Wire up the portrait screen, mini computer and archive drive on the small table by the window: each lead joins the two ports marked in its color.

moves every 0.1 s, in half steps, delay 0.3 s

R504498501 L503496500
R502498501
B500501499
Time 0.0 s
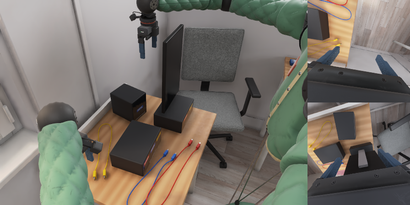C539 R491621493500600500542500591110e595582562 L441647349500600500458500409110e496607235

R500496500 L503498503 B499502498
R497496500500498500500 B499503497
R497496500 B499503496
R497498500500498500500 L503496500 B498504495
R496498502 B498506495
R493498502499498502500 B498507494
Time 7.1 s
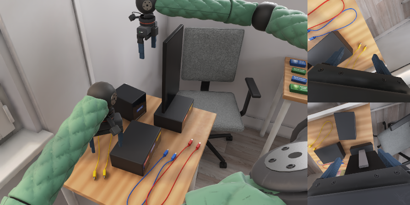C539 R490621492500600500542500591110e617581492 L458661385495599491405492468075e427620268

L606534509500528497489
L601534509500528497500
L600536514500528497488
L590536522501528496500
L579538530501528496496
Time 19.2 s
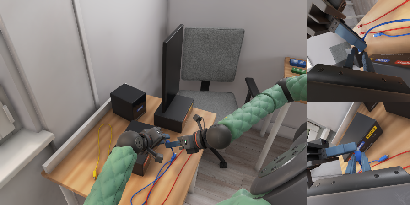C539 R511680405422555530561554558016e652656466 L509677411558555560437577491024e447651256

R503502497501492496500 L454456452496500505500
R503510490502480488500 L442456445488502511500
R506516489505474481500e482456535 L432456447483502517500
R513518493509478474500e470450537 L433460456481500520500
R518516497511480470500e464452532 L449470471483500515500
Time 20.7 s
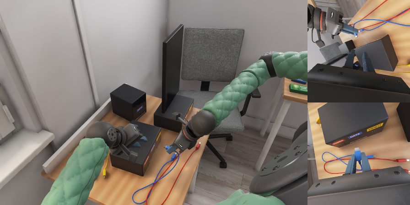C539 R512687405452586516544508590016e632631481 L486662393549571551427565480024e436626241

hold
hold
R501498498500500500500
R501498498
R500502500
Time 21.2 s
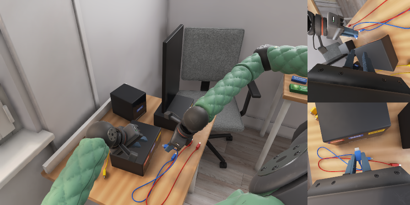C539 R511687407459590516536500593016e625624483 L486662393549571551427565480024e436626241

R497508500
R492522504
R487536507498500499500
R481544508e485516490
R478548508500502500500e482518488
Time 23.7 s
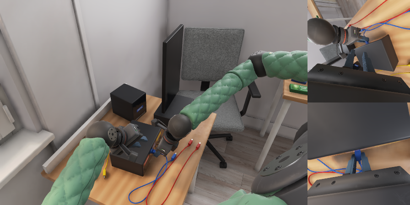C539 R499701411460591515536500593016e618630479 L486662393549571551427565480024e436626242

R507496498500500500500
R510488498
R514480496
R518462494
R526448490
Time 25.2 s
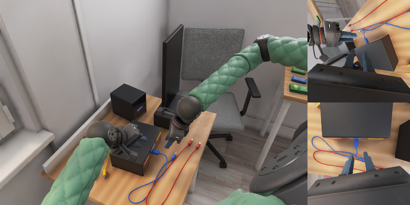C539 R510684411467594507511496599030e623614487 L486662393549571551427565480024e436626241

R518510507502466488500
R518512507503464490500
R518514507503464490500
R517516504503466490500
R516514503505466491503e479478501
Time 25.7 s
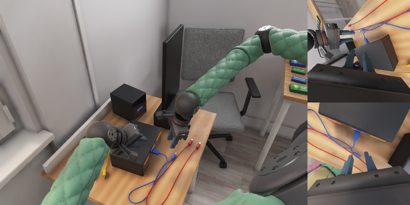C539 R515687414477597500476495597034e623605489 L486662393549571551427565480024e436626241

R516516503506466489500
R515516504504466488500
R515518504503466490500
R512516504505466491500
R510516503506466489500
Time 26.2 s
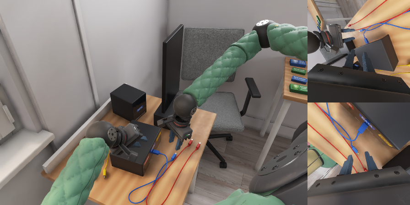C539 R519692415487599498445495584037e620599490 L486662393549571551427565480024e436626241

R510516503506466489500
R510516503503470490500
R507512501502476491500
R504506501503486497500
R504502501501494498500
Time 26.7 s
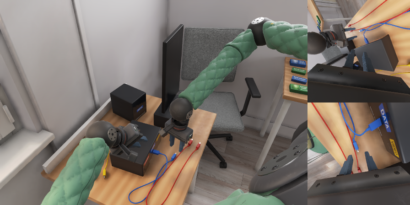C539 R521698416498600500421498561037e614596490 L486662393549571551427565481024e436626241

Re491496498
hold
hold
R501502498500498500493
R501506498500498500488
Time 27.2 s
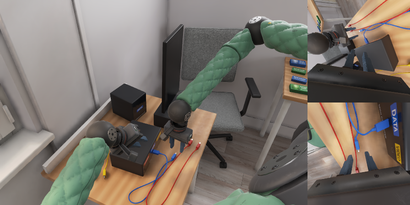C539 R522699416501600501416500554037e611595489 L486662393549571551427565480024e436626241

R503516500
R503522500500498503497
R500526500
R500524500499498502500
R501518498
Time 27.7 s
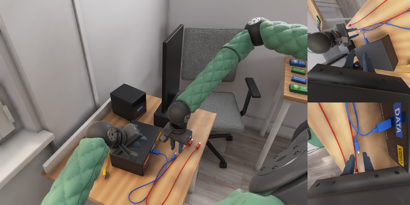C539 R521702416501600501415501553022e611596489 L486662393549571551427565480024e436626241

R501510498
hold
R503498500
R503498500500500500478
R503498500
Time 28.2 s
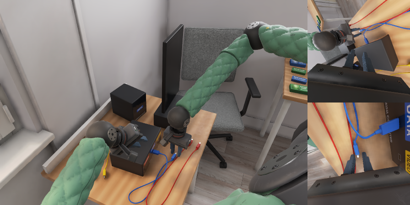C539 R521708416500600500414500552022e610600488 L486662393549571551427565480024e436626241

hold
hold
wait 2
R503488500 L504498501502504504500
R503476500 L507500503505508507500
R502462501500496503500 L514500509510516510500
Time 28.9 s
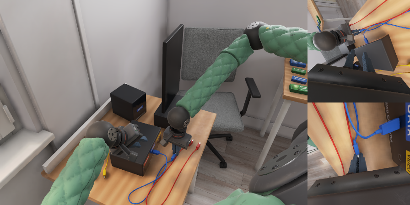C539 R521708416500600500414500552003e610600488 L486662393549571551427565480024e436626241

R503454503498494506500e509474508 L517502511514522514500
R502460507492486509500 L518502512516524518500
R501468511491478514500 L520502511518526519500
R503476513491476518500 L518502512519526518500
R504480514491474521500 L518502512519528518500
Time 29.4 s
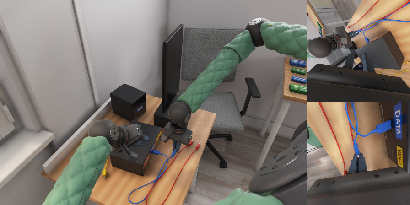C539 R521701417498600500413499550003e612596489 L488663395550571550420560494024e436628244

R503480515492472522500 L518502512518528519500
R501480514492472522500 L518502512516526518500
R503482513492472522500 L518504512517524517500
R503480513494472523500 L518504512517526517500
R501480514495474525500e546490507 L517502511516526518500
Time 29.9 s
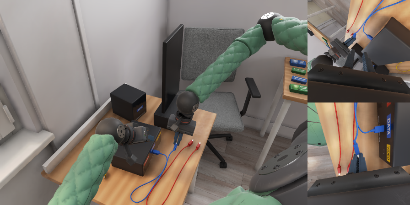C539 R521694420483598489405486528003e626592493 L492664398550571550413543525024e437632249

R503480515495474525500 L517502511518526519500
R503480515497474526500 L518502512519526518500
R501478514499474527500 L520502514517528517500
R503478515499476527500 L518502512517528517500
R503478515499476527500 L517502511519526518500
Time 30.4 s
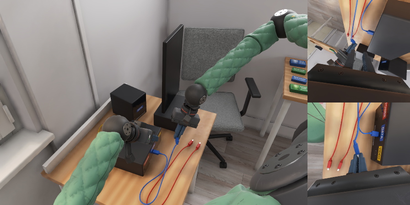C539 R521690424466591478406466504003e640590495 L497666402550571549417523551024e437635253

R504478514501476527500 L518502512519526518500
R503478513501478527500 L518504512517526517500
R503480513501480527500 L518504512517526517500
R504480514501480527500 L517502514519526518500
R504484508501486521500 L518502512519526518500
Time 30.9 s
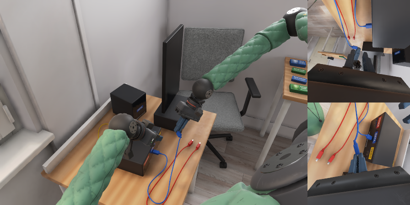C539 R521684429451581467419444483003e653588495 L501667406551571548432499573024e437638258

R502490507501492514500e507496501 L518502512519526518500
R502494501502496507500e497500500 L517502511517526517500
L517502511517526517500
L517502511517526517500
L517502511519526518500
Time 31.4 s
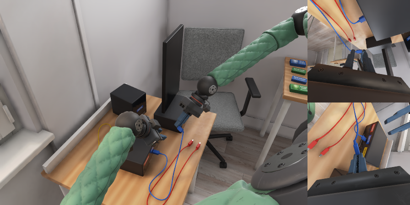C539 R522680432440570460436429471003e660586495 L506669409551571548455475586024e438640264

L517502511519526518500
L518504512517526517500
L518504512517526517500
L517502511519526518500
L517502511519526518500
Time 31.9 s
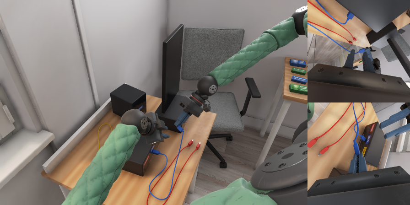C539 R522680432440569460437428471003e661586494 L510670413552571547483455588024e438642269

L517502511519526515500
L517502511519528515500
L517502511517526517500
L517504511517526517500
L517504511519526515500
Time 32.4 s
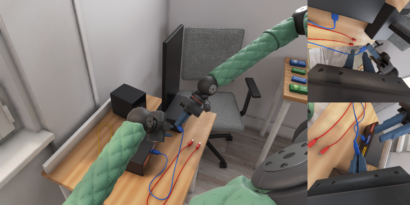C539 R522680432440569460437428471003e661586494 L514672416552572546513440579024e438644275

L517502511520526516500
L517502511519526518500
L517502511517526517500
L515502510517524514500
L512502507512518510500
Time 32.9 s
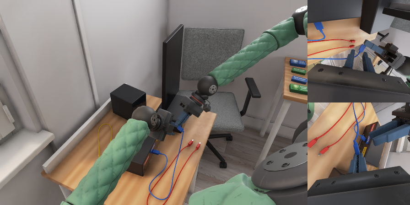C539 R522680432440569460437428471003e661586494 L518673420553572546541431560024e438644280

L507500503508512506500
L504498501505506504500
hold
hold
hold
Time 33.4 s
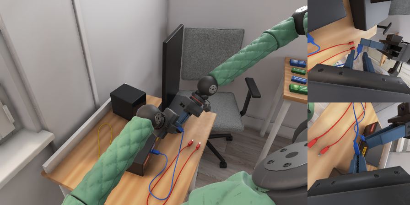C539 R522680432440569460437428471003e661586494 L522674423553572545559431541024e438645285

hold
R501498496
R501498493
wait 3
L503500500
L506504502
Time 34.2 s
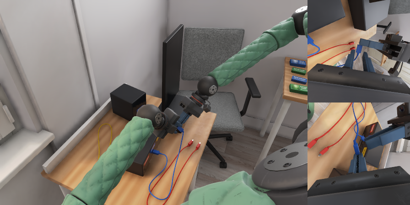C539 R522680432440569460437428471003e660587494 L522674423553572545560431540024e438645285

L512510507
L517514511
L517518511
L515518510500498503500
L515512507
L510506503
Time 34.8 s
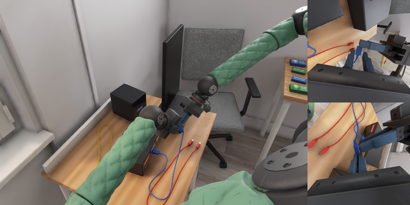C539 R522680432440569460437428471003e660587494 L524677425553572545560431540024e439647287

L503502500
hold
L501498498500500500476
hold
hold
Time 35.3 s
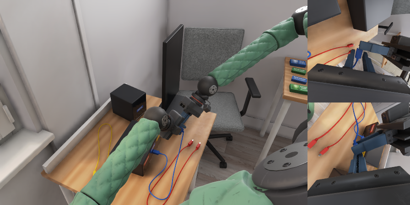C539 R522680432440569460437428471003e660587494 L527680427552572545560431540024e441649290

hold
hold
hold
R499498494500500500521
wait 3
R504494501
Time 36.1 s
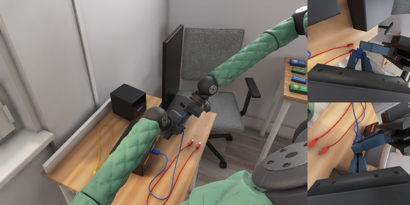C539 R522680432440569460437428471003e660587494 L527680427552572545560431541016e441649290

R510486503
R519476508
R531466515
R537466517500506497500e537478496 L494500498499498502500
R534478512498512493500e527476499 L483506499497492503500
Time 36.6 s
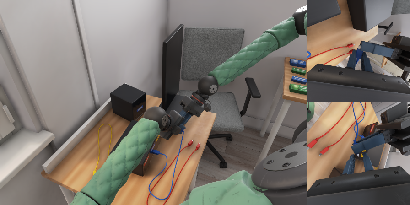C539 R522679432440569460437428471024e662586494 L527680427552572545560431540016e441649290

R527500504497520487503e514494499 L468510505495484509500
R524518496497528485500 L453510513491476514500
R522530492497530482505 L449502525490472515500
R519532490495530481500 L454492537492470517500
R519532490496530479500 L458488548493470518500
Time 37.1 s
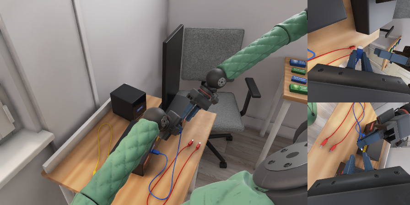C539 R531674436440572465431431477024e671581493 L523682427547575547560434546016e441649289

R520530491496530479500 L460490555495470516500
R520528491498530477503 L456494554496472515500
R520524491498526477500 L451496551496480512500
R519524492499524476500 L446498541495490509500
R519524492500524474500 L439498533495498509500
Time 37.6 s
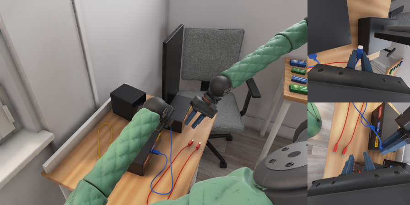C539 R536683435446581478416445502029e673591492 L510681439522584550553447566016e442649299

R519522492500524474504 L440496529494502508500
R519520492500524474500 L445498530491502508500
R521520494500524474500 L455498533488502508500
R521520494500522474500 L464500535486502511500
R521518494501522473500e452504505 L473502537483502512500
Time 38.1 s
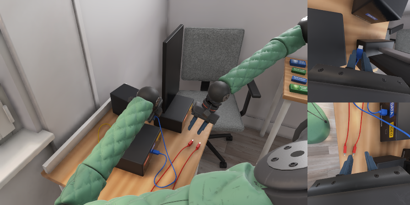C539 R542690433462592488409466524036e668595492 L495681451509588547552455573016e441645309

R521518494504522473500e448498507 L483504540480502515500
R519516492505520475500e453504503 L490506541479500516500
R519514492505520475500 L494504542478500518500
R518512494504516480500 L498504537479500516500
R511508496504512485500 L498502537479500516500
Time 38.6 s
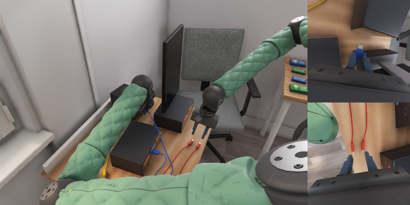C539 R547696432484599495411487544036e658597493 L486683461501594533557472577016e441639325

R505502497503506493500 L499500530484500513500
R503498497 L501498518488500508500
L499498507
R500496497500500500500 L500498500499500502500
L500498497
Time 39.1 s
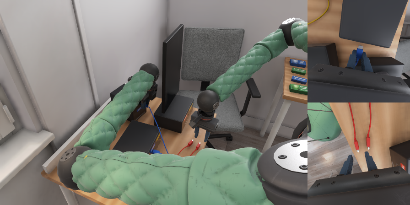C539 R551700432499600499417500555036e650598493 L485685472487598514559496581016e447633346

R500498497
hold
hold
hold
R498496499
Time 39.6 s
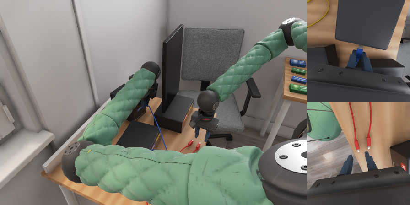C539 R551699431499600499417500555036e650598493 L485685474485598512559500581016e449632349

hold
hold
R500498497
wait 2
L500502497
L500510497
L498522496
L498532496500498500500
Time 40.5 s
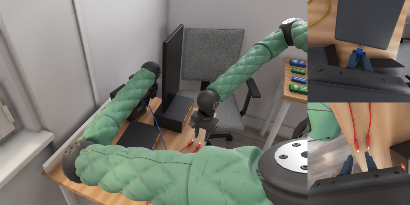C539 R551699432499600499417500555036e650598493 L485685474485598512559500581016e449633349

L498536496
L500536497
L500534497
L500532497
L500522497
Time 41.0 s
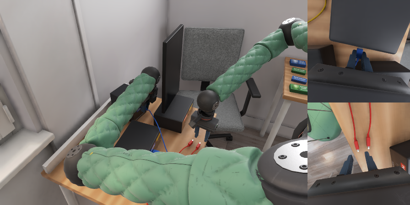C539 R551699432499600499417500555036e650598493 L484693473485598511559500581016e450635348

L500512497
L498504499
L497500500
L496496502
L492496504
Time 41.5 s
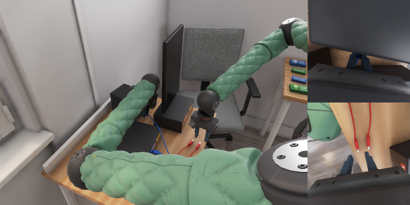C539 R551699432499600499417500555036e650598493 L484701473485598511558500581016e452639347

L489496504
L488496506502500501500
L485496506
L482496509
L482496509
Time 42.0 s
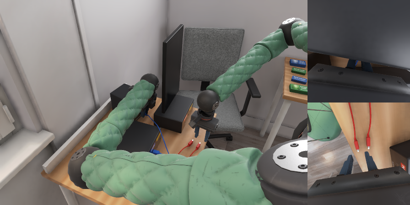C539 R551699432499600499417500555036e650598493 L483701474485598511559500581016e452638348

L481496510
hold
hold
hold
L494496501
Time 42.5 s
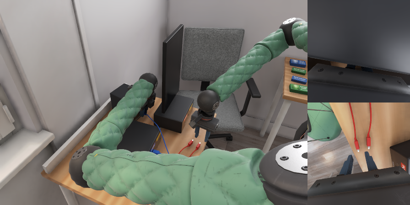C539 R551699432499600499417500555036e650598493 L482701475486598511559500581016e452638349

L498496499500500500511
L500496497
hold
hold
R501498496500500500494
R501502496 L501490496
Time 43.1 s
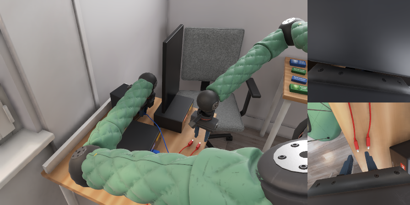C539 R551700432499600499417500555036e650598493 L482701475486598510559500581022e452638349

R500506497500500500488 L501480496
R500514497 L501464496
R501522498501498498500 L501452496
R501524498 L503442497
R500522497 L501436498
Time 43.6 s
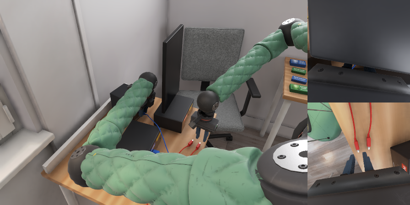C539 R551700432499600499417500555024e650599493 L482699475485598510559500581027e452637349

R500516497503500500500 L501446498
R500510497503500500497 L500464497
L501480496
hold
hold
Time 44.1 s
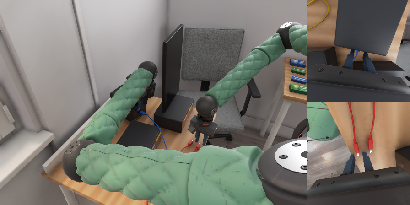C539 R551707432500600500416500555024e649602492 L482685475485598511559500581027e449632349

R500498497500500500479
hold
hold
hold
hold
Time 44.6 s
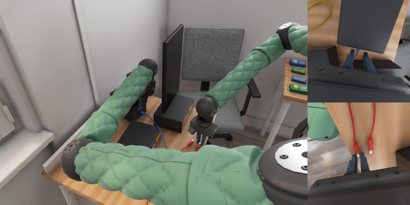C539 R551708432500600500416500555004e649603492 L482683475485598510559500581027e448631350

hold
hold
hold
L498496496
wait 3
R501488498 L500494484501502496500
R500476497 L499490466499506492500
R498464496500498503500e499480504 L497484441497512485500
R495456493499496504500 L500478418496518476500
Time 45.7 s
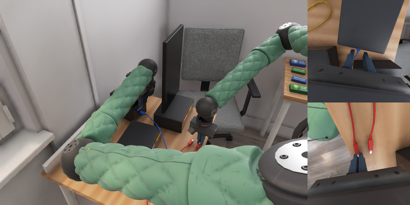C539 R551708432500600500416500555003e649603492 L482683475485598510559500581027e448631349

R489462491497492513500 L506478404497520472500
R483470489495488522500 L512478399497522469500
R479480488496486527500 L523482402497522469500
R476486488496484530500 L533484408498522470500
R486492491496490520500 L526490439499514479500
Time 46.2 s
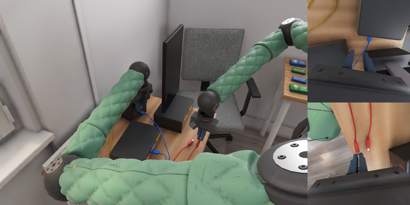C539 R550699431495600499415496552005e651598493 L482679458503600509568491573027e441633333

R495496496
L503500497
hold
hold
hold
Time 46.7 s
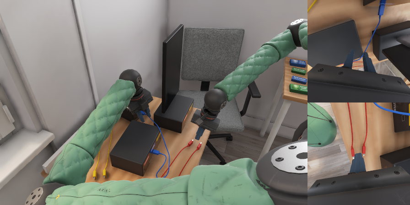C539 R545696429477597495412481544000e659599493 L488676440524597507574477563027e436635317

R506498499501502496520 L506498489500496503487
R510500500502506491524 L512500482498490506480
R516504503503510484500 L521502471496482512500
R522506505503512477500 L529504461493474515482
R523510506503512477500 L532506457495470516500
